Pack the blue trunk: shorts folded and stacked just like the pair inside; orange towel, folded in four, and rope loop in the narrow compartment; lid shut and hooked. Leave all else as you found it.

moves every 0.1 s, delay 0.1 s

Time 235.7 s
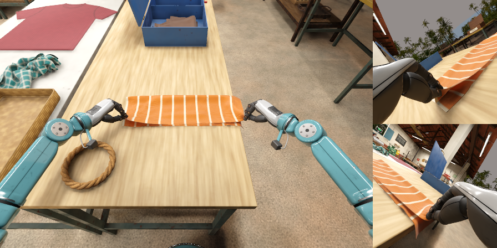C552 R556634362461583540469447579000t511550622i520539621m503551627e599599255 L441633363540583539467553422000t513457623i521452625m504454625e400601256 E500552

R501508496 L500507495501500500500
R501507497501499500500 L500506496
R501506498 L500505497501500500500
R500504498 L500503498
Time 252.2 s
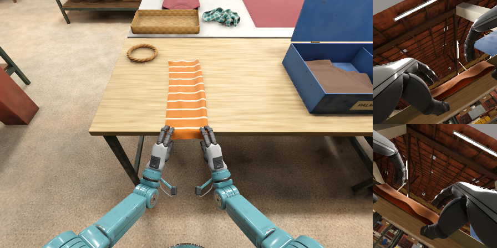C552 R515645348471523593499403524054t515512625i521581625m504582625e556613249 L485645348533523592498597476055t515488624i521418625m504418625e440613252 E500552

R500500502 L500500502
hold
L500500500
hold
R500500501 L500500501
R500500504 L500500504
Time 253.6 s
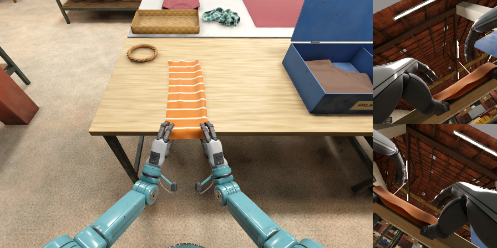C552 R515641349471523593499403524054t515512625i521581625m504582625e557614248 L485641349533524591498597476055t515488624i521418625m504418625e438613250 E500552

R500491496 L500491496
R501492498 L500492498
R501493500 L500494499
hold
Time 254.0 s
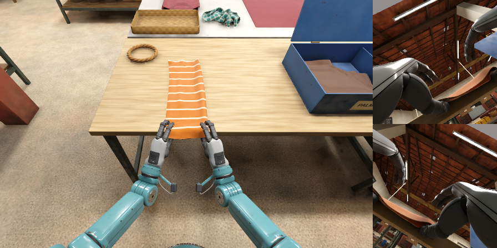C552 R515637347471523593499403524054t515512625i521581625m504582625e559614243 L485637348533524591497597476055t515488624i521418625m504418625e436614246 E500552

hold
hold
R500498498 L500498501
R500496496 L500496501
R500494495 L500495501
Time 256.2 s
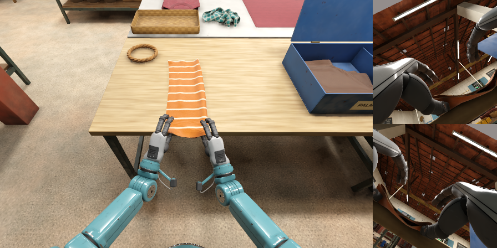C552 R515635347471523593499403524054t515512625i521581625m504582625e560615242 L485632350533524591498597476055t515488624i521418625m504418625e435614245 E500552

R500504501
R500502504
R500500505
R500500505
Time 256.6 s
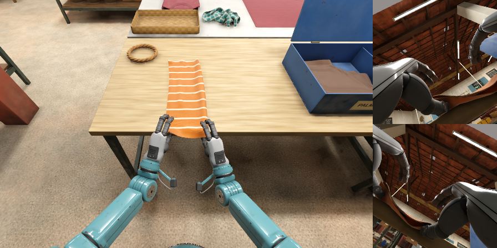C552 R515636348471523593499403524054t515512625i521581625m504582625e559614243 L485632350533524591498597476055t515488624i521418625m504418625e435614245 E500552

hold
R500500501
hold
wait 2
Rt500507500i500495500m500495500 L500502499t500493500i500505500m500505500
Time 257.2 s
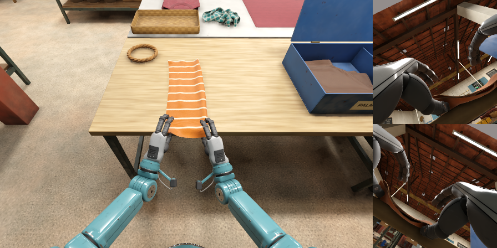C552 R515636349471523593499403524054t515512625i521581625m504582625e559614244 L485632350533524591498597476055t515488624i521418625m504418625e435614245 E500552

R500501499 L500503499
R500502499t500506500i500495500m500495500 L500504499t500494500i500505500m500505500
R500503499t500505500i500495500m500495500 L500504499t500496500i500505500m500505500
R500502499t500504500i500495500m500495500 L500504499t500496500i500505500m500505500
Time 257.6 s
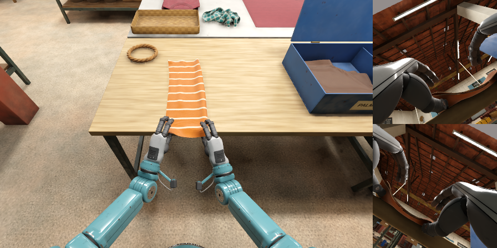C552 R515637348471523593499403524043t515519625i521576625m504577625e559614244 L485633349533524591498597476043t515481624i521424625m504423625e435614246 E500552

Rt500504500i500495500m500495500 L500504499t500496500i500504500m500505500
R500502499t500504500i500495500m500495500 L500504499t500496500i500504500m500505500
Rt500505500i500495500m500495500 L500504499t500496500i500504500m500505500
R500502499t500505500i500495500m500495500 L500504499t500496500i500504500m500505500
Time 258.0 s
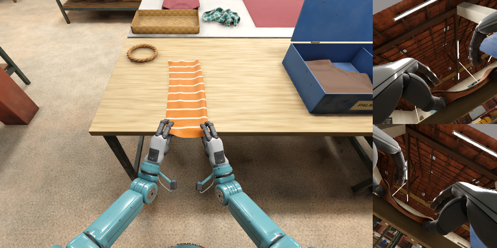C552 R515637348471523593499403524031t515524625i521570625m504570625e559614244 L485635349533524591498597476032t515477625i521429625m504430625e436614246 E500552

R500502499t500505500i500495500m500495500 L500504499t500495500i500504500m500505500
R500502499t500505500i500495500m500495500 L500504499t500495500i500504500m500505500
R500502500t500505500i500495500m500495500 L500504499t500495500i500504500m500505500
R500502500t500505500i500494500m500495500 L500504499t500495500i500504500m500505500
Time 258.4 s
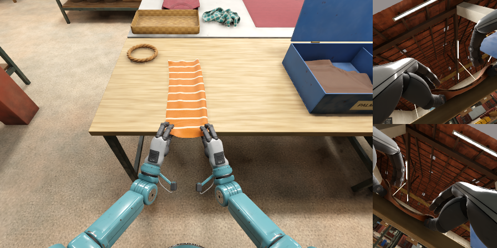C552 R515638348471523593499403524019t515530625i521563626m504564625e559614244 L485637348533524591498597476021t516471625i521434625m504436625e436614247 E500552

R500502499t500505500i500494500m500495500 L500504499t499495500i500504500m500505500
Rt500506500i500494500m500495500 L500504499t499495500i500504500m500505500
R500502499t500506500i500494500m500495500 L500504499t500495500i500505500m500505500
R500502499t500506500i500494500m500495500 L500504500t500495500i500505500m500505500
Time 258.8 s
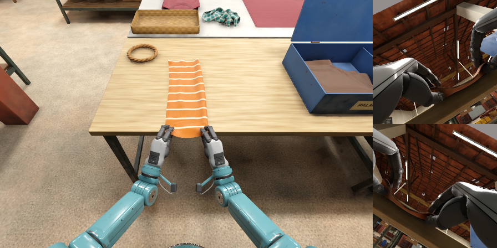C552 R515639347471523593499403524006t515536625i521556626m505558625e558614245 L485638348533524591498597476010t515466625i521439625m504442625e437614247 E500552

R500502499t500506499i500493499m500495500 L500503500t500495500i500505500m500505500
Rt500507500i500493499m500495500 L500502500t500495500i500505500m500505500
Rt500508499m500494499 Lt500494500i500505500m500505500
Rt500503499i500494498m500493499 Lt500493500i500506500m500506500
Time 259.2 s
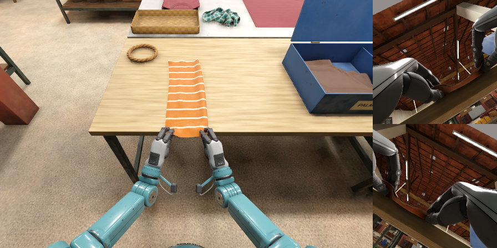C552 R515640347471523593499403524000t515539626i521552626m504554626e558614245 L485640348533524591498597476001t515462625i521444626m504447626e437614248 E500552

Rt500512496i499492497m500495498 Lt500494499i500507499m500506499
Rt502528488i498483492m500491494 Lt500497498i500508498
Rt505543478i496475486m501487491 Lt502476492i498515494m501510495
Rt506547473i497471483m501486491 Lt504460483i497523489m502514492
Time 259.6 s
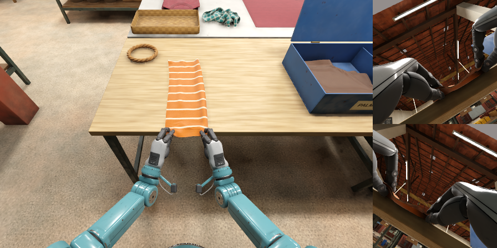C552 R515639347471523593499403524000t515539626i520550626m504550625e558614245 L485639348533524591498597476000t515464626i522449626m503450627e437614248 E500552

Rt506545474 Lt506448473i496530483m502518489
hold
hold
hold
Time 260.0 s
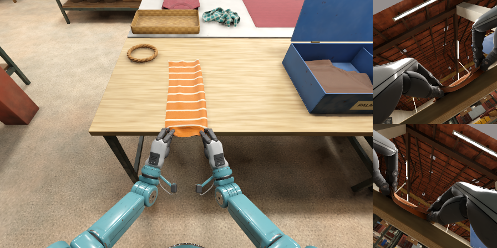C552 R515639347471523593499403524000t515542625i522550626m505550625e558614245 L485640348533524591498597476000t517460626i522447627m504451626e437614248 E500552

hold
R500499500499499500500 L500499500499501500500
R500498501497498499500 L500498500497501500500
R501496502495497499500 L499496501495502501500
R501494502494497499500 L499494502494504501500
R500492502492496499500 L499492503492505501500
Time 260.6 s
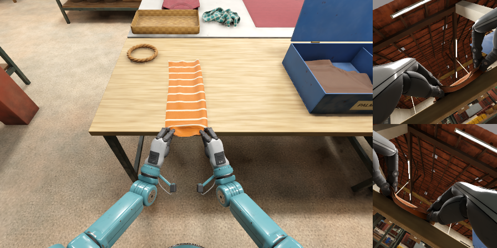C552 R515639348469527591498404528000t515542625i522550626m505550625e560614243 L485639348534528590497596472000t517460626i522447627m504451626e435614246 E500552

R500490503491495499500 L500490503491505501500
R501489503491494499500 L500489503491505501500
R501488503491494499500 L500488504491505502500
R500487504490496499500 L500487504491504502500
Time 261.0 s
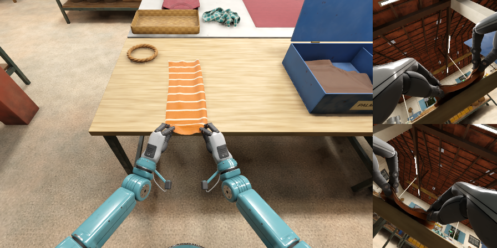C552 R515635349463540584493409541000t515542625i522550626m505551625e568614239 L485635349541540582492591459000t517460626i522447627m504452626e428614243 E500552

R500486504490497499500 L500486504490503502500
R500485504490498498500 L500485504490502502500
R500484504490500498500 L500483504490501502500
R499482504490500498500 L501482504490500502500
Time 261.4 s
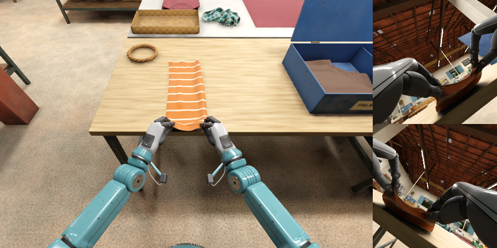C552 R515629350461553575490416553000t515543625i522550626m505551625e567615237 L485629351542553574487584447000t517460626i522447627m504452626e428614240 E500552

R500481505490500498500 L501481504489500502500
R500480505489500498500 L500480505489500502500
R500480505489500498500 L500480505490500502500e530501500
R500480505491501498500 L500480505492499502500e527500503
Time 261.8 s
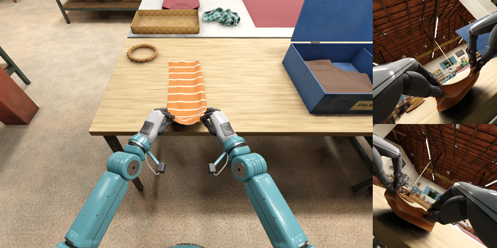C552 R515621352462565566488426566000t515543625i522550626m505551625e559615237 L485621352540565565485575435000t517460626i522447627m504452626e438615239 E500552

R500479505494502499500 L501480505493498502500e519499507
R500479505495502499500e489498510 L500479505494498502500e511498510
R500478505495502499500e496498513 L500478505494498501500e507498513
R500477504494502499500e499498516 L500477505494498501500t505452473e504498515
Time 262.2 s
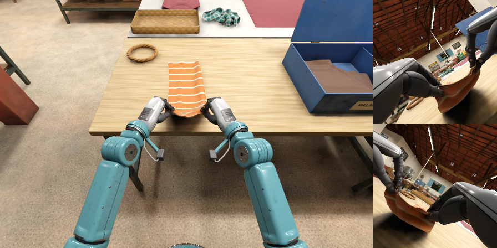C552 R515614353465571561488432572000t515543625i522550626m505551625e554615239 L485614354538571559484568429000t517460626i522447627m504452626e443615242 E500552

R500476505494502499500e499497518 L501476505495498501500e502497517
R499476505494502499500e502496521 L501475505495498501500e500496520
R499476505495502499500e504495523 L501476505495498501500e497495523
R500477505495502499500t506541475e506495524 L500478505495498501500e494495524
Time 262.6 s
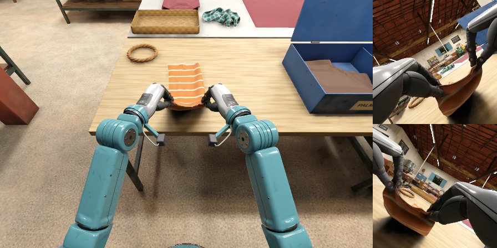C552 R515605355467576556489438578000t515543625i522550626m505551625e554614247 L485605356535576555486562423000t517460626i522447627m504452626e444613249 E500552

R500479505496501499500e508494523 L500480504495499501500e492494523
R500484504497501500500e508494519 L500484503e492494519
R500489502498501500500e506495513 L500488503498499500500e494495513
hold
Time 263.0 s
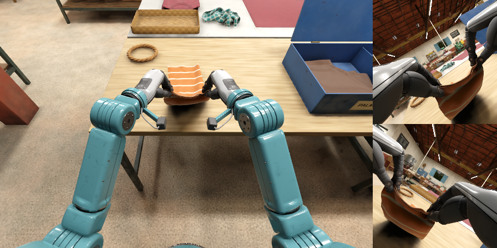C552 R515596357469580552490443582000t515543625i522551626m505551625e557611256 L485596357533580550486557419000t517460626i522447627m504452626e442611258 E500552

R500498500
hold
hold
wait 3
R500496501499500500500e503498506 L500495501e497498506
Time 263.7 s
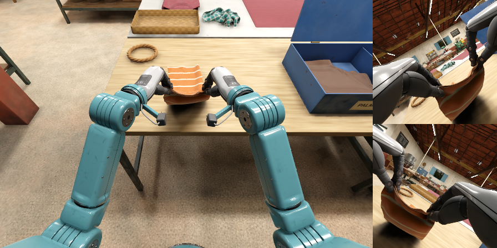C552 R515595357469580552491444582000t515543625i522551626m505551625e558611258 L485595358533580550487556418000t517460626i522447627m504452626e441610259 E500552

R500490503e506496511 L500490502e494496511
R500483504e509493517 L500483504499499500500e491493517
R500478504499501500500e512490522 L501479504e489490522
R500473505e515486527 L501473505499499501500e485486527
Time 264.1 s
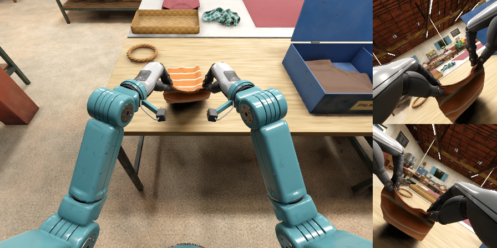C552 R515591358470581551491444583000t515543625i522551626m505551625e560609262 L485591359532581550487556418000t517460626i522447627m504452626e439609263 E500552

R500470506499502500500e518482531 L500470506e482482531
R500469507e519478532 L500469507499499500500e481478532
R500469506499501500500e519475532 L500469506499498500500e481475532
R500468506499501500500e518472531 L500469506499498500500e482472531
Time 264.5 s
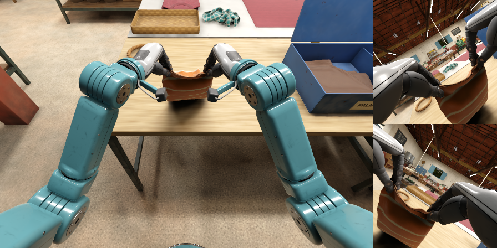C552 R515579360471581551492445583000t515543625i522551626m505551625e567602274 L486579361531581549488555417000t517460626i522447627m504452626e432602276 E500552

R500468506499502500500e515471530 L500469506499499500500e484471529
R500469506e506474525 L500469506499499500500e493474525
R500469505499501500500e498478521 L500468505e496474523
R500468505500501500500 L500468504500499500500e495473521
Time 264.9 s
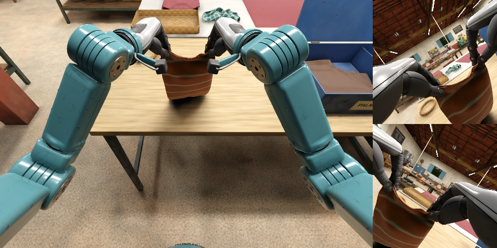C552 R516566363472582550494446584000t515543625i522551626m505551625e573590286 L486566364530582549490554416000t517460626i522447627m504452626e426590288 E500552

R500468505501501500500e500477518 L499468505501499500500e497475518
R500469504502501500500e506474517 L500469505
R501469504502501500500e504475516 L501469504502500500500
R500468504502500500500 L501468504502500500500e503478514
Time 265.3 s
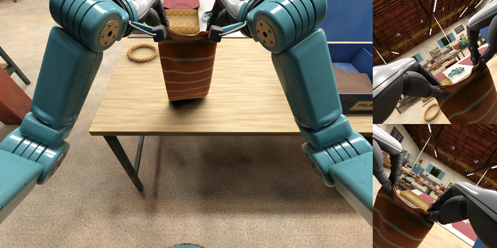C552 R516553365473581551495446584000t515543625i522551626m505551625e573581294 L486553366529582550491554416000t517460626i522447627m504452626e426580296 E500552

R500468505502500500500 L500468504502499500500e496472514
R500468505502501500500 L499468504502499500500e496472513
R500469504502501500500e503473511 L500469504502499500500e501476510
R500472503502501500500e506473510 L501472504502500500500
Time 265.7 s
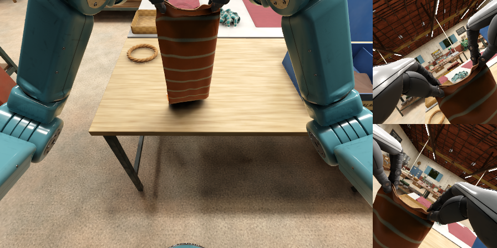C552 R516539367473580554496443582000t515543625i522551626m505551625e571571299 L486539367529580552492556418000t517460626i522447627m504452626e426569301 E500552

R501475503 L501475503502500500500
R500482502501500500500 L500482502e501486505
R499487502 L499487501e497487503
R500493500 L500494501e496492502
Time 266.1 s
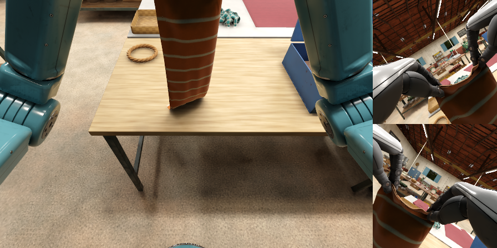C552 R516529368474579555496442581000t515543625i522551626m505551625e572562303 L486529369528579554492558419000t517460626i522447627m504452626e427562304 E500552

hold
hold
L500499500
hold
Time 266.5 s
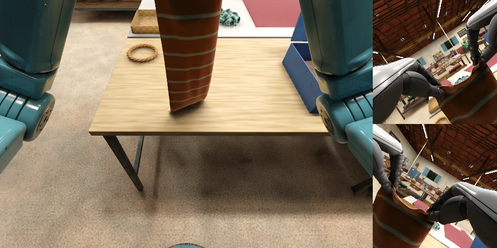C552 R516527368474579556496442581000t515543625i522551626m505551625e572560303 L486527369528579554492558419000t517460626i522447627m504452626e426559305 E500552

hold
hold
hold
R500497500e497499499 L500496499e503499499
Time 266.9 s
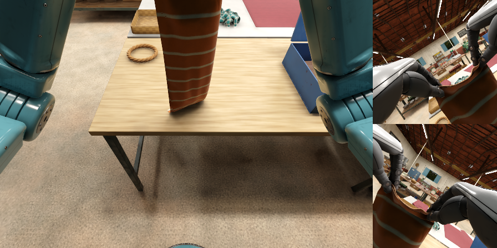C552 R516527368474579556496441581000t515543625i522551626m505551625e572560303 L486527369528579554492558419000t517460626i522447627m504452626e426559305 E500552

R500490499e494494497 L500490499501500500500e506495497
R500483499e493488495 L500483499e508488495
R500477499501500500500e493482495 L500478498e508482495
R499472499e491478496 L500473499e509478496
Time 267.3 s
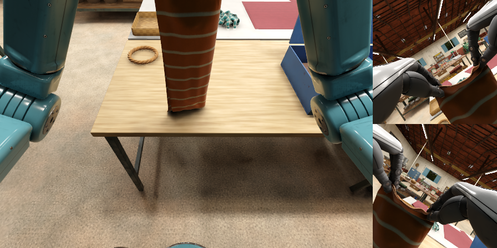C552 R516526370474579556496441581000t515543625i522551626m505551625e570563304 L486526370529578555492559420000t517460626i522447627m504452626e428562306 E500552

R500474500e492478496 L499474500e508477496
R500478500e495479495 L500477500e505479495
R500478500e496479495 L500478500e504479495
R500477500e496479495 L500478500e504479495
